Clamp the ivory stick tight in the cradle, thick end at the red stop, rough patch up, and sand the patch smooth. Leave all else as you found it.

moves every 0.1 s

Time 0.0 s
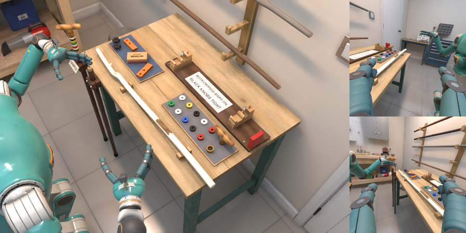C554 R466715368484506598598486517126t500425646i512574647m488574647e443769277 L400737487576507435436491424126t500575645i512426647m488426647e318777478

hold
R500498500 L500498500
R500493500e499490496 L500493500e502495500
R500486500e498482494 L500486500e503489499
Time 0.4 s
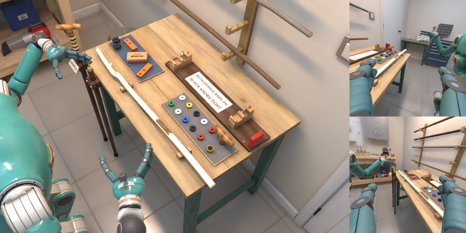C554 R466714368484506598598486517126t500425646i512574647m488574647e443767276 L400736487576507435435491424126t500575645i512426647m488426647e318777478

R499481499500500499500e498477494 L500481500e503483499
R499477500e500475495 L500477500500500499500e503481501
R500473500e502473496 L500473500e503479503
R500476500e500475497 L500476500e503479501
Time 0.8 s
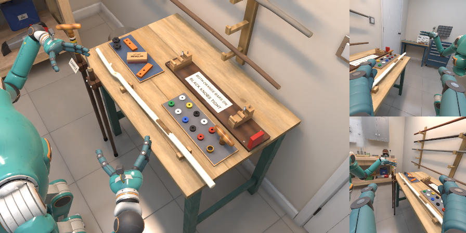C554 R465702368484506598597485517126t500425646i512574647m488574647e443756274 L400724487576506435435492424126t500575645i512426647m488426647e319768478

R500477500e498476498 L500477500501500500500e502479500
R500478499e497477498 L500478500e502478499
R500478499501500499500e497477498 L500478499e501478498
R499478500e497477499 L499478499e501478498
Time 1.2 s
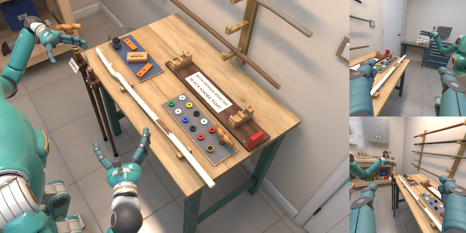C554 R465692367484506599597484517126t500425646i512574647m488574647e443745273 L400713486576507435435493424126t500575645i512426647m488426647e320758478

R499479500e497477499 L499479500500500500500e501479498
R500479500e497477499 L500479500e501478498
R500481500e495478499 L500481500e500478497
R500479499e495477499 L500479500e500477497
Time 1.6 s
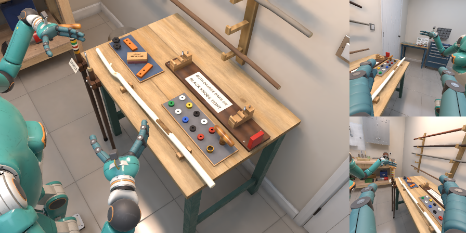C554 R465683367484505599597484517126t500425646i512574647m488574647e441735273 L399705486576507435435493424126t500575645i512426647m488426647e321749477

R499481499e495477500 L500481500e499477496
R500482500e494477499 L500482500e498477496
R501486501e493478499 L500485500e497478495
R502491501499501501500e491481500 L501491500500500501500e496479494
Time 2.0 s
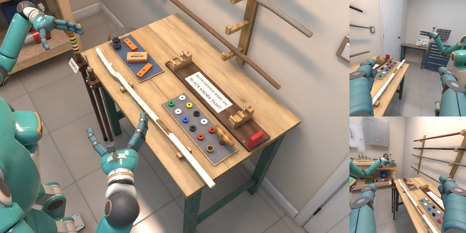C554 R465674367484505599597484517126t500425646i512574647m488574647e439725272 L399696486576506435435493424126t500575645i512426647m488426647e320738476

R503500501498501502500e493489500 L501500501499500502500e495487495
R502503501e498496499 L501503501e496496498
hold
hold
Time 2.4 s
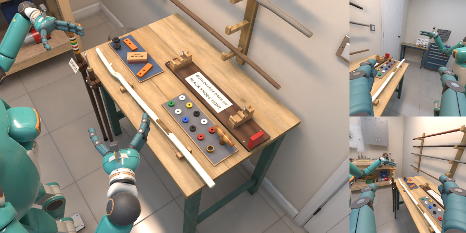C554 R466676368484506599598487517126t500425646i512574647m488574647e436723272 L400698487575507435435490424126t500575645i512426647m488426647e319735474

hold
hold
Le492496503
R500499500 Le479488507
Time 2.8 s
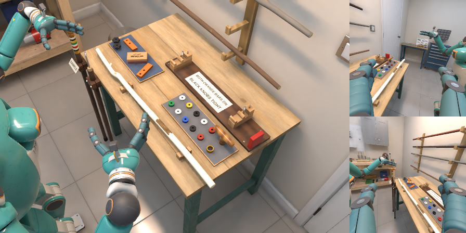C554 R466675368484506599598486517126t500425646i512574647m488574647e437722272 L400697487575507435435491424126t500575645i512426647m488426647e318734475

Le471482510
L499499500e470478511
Le471477511
Le474475511
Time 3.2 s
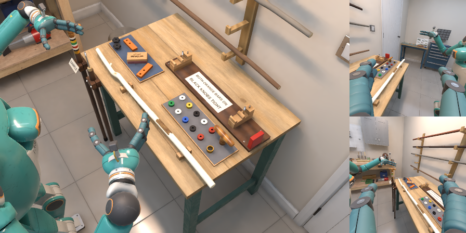C554 R466675368484506599598486517126t500425646i512574647m488574647e437722272 L400697486575508435435491424126t500575645i512426647m488426647e305725480

L500500500e480478508
Le489488504
hold
hold
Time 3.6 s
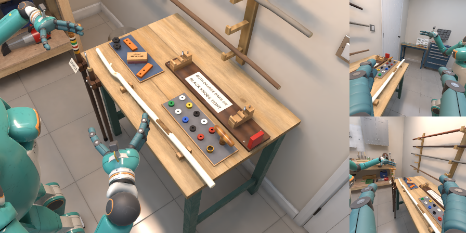C554 R466675368484506599598486517126t500425646i512574647m488574647e437722272 L400697486575507435435491424126t500575645i512426647m488426647e300719482

hold
hold
B503501502
B512506509
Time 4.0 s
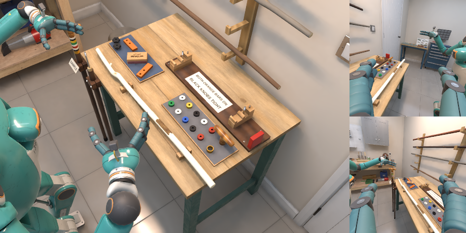C554 R466675369484506598598486517126t500425646i512574647m488574647e437722273 L399697487576507435436492424126t500575645i512426647m488426647e300719483

B524513518
B536519527
B545524533
B550527537
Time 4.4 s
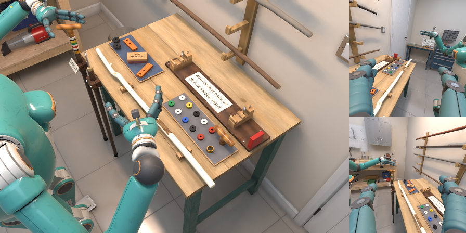C554 R476675395475506597596486525126t500425646i512574647m488574647e453722293 L399697507581507442443491418126t500575645i512426647m488426647e300720492

B549527537
B544524534
B537519528
L499499498500500500500 B526513519
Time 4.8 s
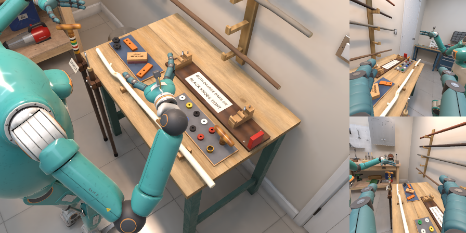C554 R484675425466507594593486535126t500425646i512574647m488574647e472722323 L397697529586507450451491413126t500575645i512426647m488426647e299719504

B512507509
B507502503
B515500502
B529501504
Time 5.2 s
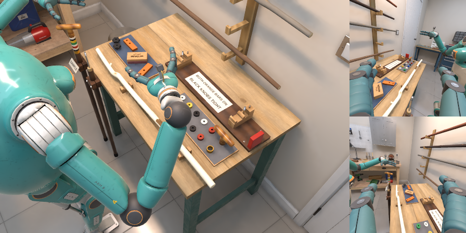C554 R486674429465506593592486536126t500425646i512574647m488574647e477722330 L397696532587507451452492413126t500575645i512426647m488426647e301719508

B543502506
B553503507
L500500501 B559503508
B559503508
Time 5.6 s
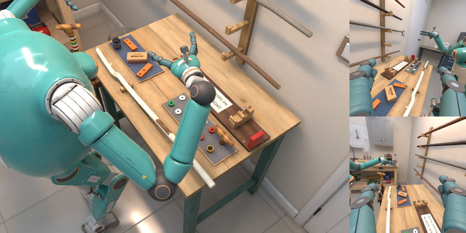C554 R503675449463506593592486538126t500425646i512574647m488574647e494722347 L413697550588507453454491412126t500575645i512426647m488426647e314719522

B554503508
B546503507
B535502505
B522501503
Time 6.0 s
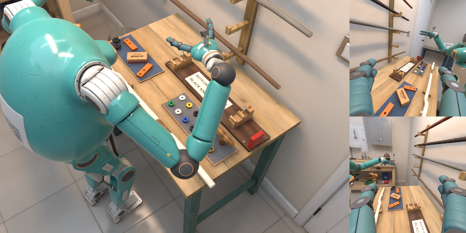C554 R517675466461507592591487540126t500425646i512574647m488574647e511722364 L424697565589507455456491411126t500575645i512426647m488426647e327719535

hold
hold
hold
hold
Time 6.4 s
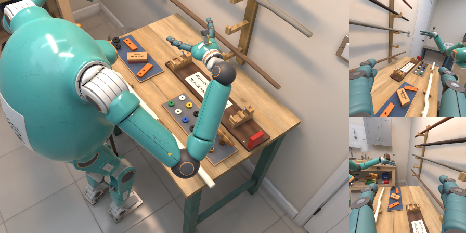C554 R516675465461506592591486540126t500425646i512574647m488574647e512722366 L423697564589507455456491411126t500575645i512426647m488426647e328719536

hold
hold
hold
hold
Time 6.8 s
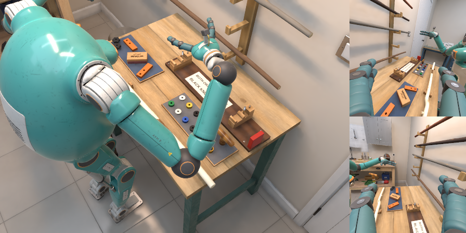C554 R517675465461506592591486540126t500425646i512574647m488574647e512722366 L424697564589507455456491411126t500575645i512426647m488426647e328719536

hold
L502501499499500501500t500499500i500501500m500501500
L510504494493502505500t500491500i500509500m500509500
L520508488485504509500t500488500i500512500m500512500
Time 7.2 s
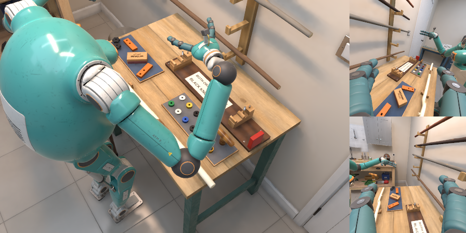C554 R517675465461506592591486540126t500425646i512574647m488574647e512722366 L427698563588508453455482413121t500569646i512432647m488432647e328719537

L530511482478505513500t500489500i500511500m500511500
L537512477475506517500t500492500i500511500m500511500
L542511471473508521500t500494500i500511500m500511500
L544509466472509525500t500494500i500511500m500511500
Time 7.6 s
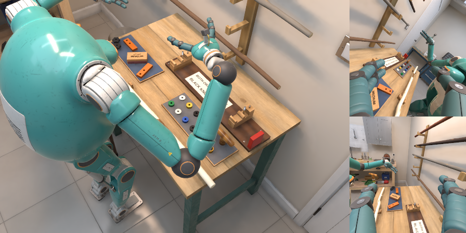C554 R517675465461506592591486540126t500425646i512574647m488574647e512722366 L444704551579511440458438434096t500559646i512446647m488446647e336716544

L543507461473509527500t500494500i500511500m500511500
L541505457475508529500t500493500i500511500m500511500
L538502455478508530500t500492500i500511500m500511500
L536500452481508532500t500492500i500511500m500511500
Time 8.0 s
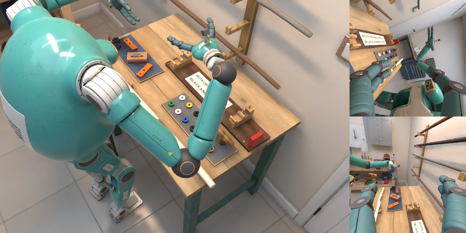C554 R517675465461506592591486540126t500425646i512574647m488574647e512722366 L461706531564518425488407467074t500550646i512459647m488459647e351710555

L532500449484507534500t500491500i500512500m500512500
L527500448487506535500t500491500i500505500m500505500
L523501445490505538500t500491500i500505500m500505500
L519503444494504541500t500489500i500504500m500504500
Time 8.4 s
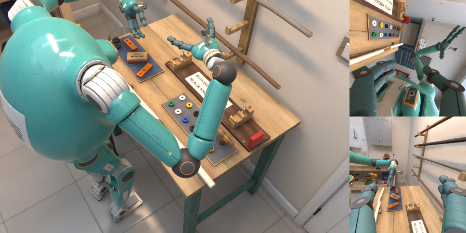C554 R517675465461506592591486540126t500425646i512574647m488574647e512722366 L472707507542533416538409483055t500539646i512467647m488467647e372701563

L513506443498501543500t500498499i500503499m500503499e554464510
L507511444503497545500t500490498i500510498m500510498e555461505
L501518449509493544500t500497500i500502500m500502500
L497524455514490542500t500490498i500506499m500506499
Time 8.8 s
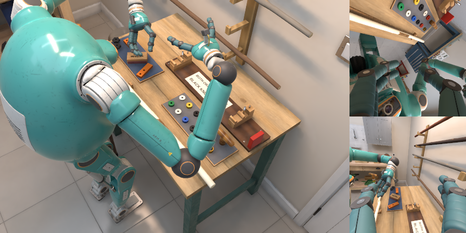C554 R517675465461506592591486540126t500425646i512574647m488574647e512722366 L474714483516559421587454483041t500531645i512473646m488473646e396686565

L494531463519485540500t500499501i500496501m500496501
L493538471524481536500
L493544478527477530500t500503501
L495548483530473524500
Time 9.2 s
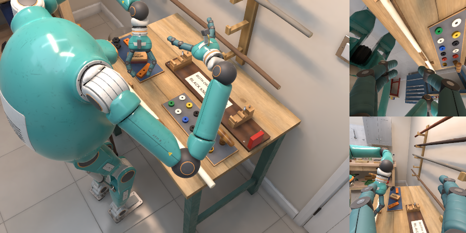C554 R517675465461506592591486540126t500425646i512574647m488574647e512722366 L471729472500584446600501501043t500530646i512471647m488471647e420669556

L499549486530471516500
L503548488530471510500
L505541488526474504500
L506533488521478499500
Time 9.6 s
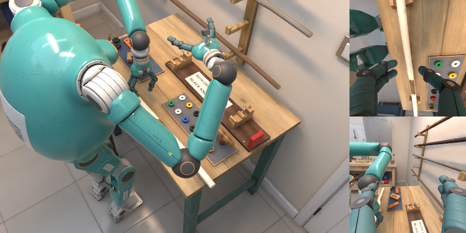C554 R517675465461506592591486540126t500425646i512574647m488574647e512722366 L472752466500599489588505548044t500531646i512470647m488470647e442661536

L506525489515483498500
L505516492510489498500
L502508496505494499500
hold
